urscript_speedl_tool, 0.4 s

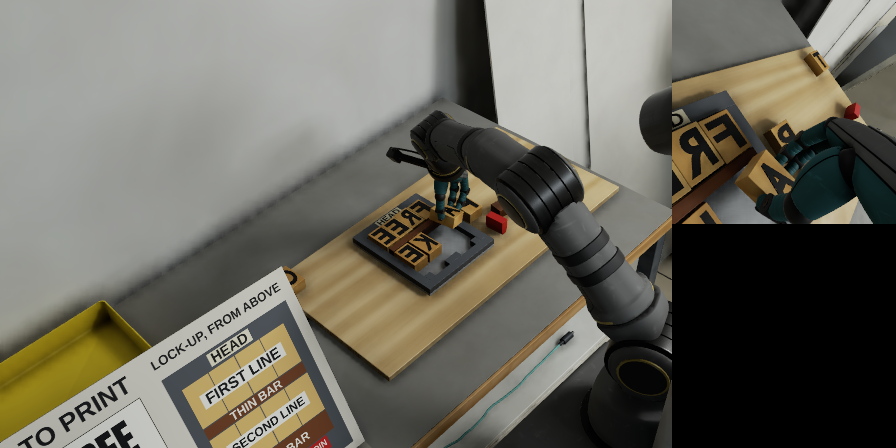R 108 1008 1135, -15 97 -18, 57 23 78, 28, tips 12 19 104, 18 60 105, 3 61 105. Base. Camera 1082, -6 67 74, 100 9 0

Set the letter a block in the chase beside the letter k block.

speedl(in_tool([-0.004, -0.025, 0.009, 0.04, 0.06, 0.23]), a=5)
rq_move(212)
set_thumb([0.000, 0.000, 0.000])
set_index([0.000, 0.000, 0.000])
set_middle([0.000, 0.000, 0.000])
set_base([0.000, 0.000, 0.000])
